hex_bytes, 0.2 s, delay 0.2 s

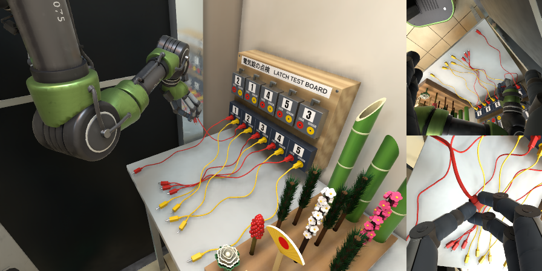R -40 392 694, 46 89 7, 82 -39 -42, 0, tips 0 -6 142, 12 12 147, -12 -3 141. L -344 186 573, 21 97 9, 21 -13 97, 126, tips 0 75 145, 12 -74 147, -12 -74 147. Base. Camera 1370, 0 56 83, 100 0 0

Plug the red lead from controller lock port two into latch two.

9A592A718679A1A414FFF8007EE818800801800800801812800800800800800800000800800800800800800800800800800800800
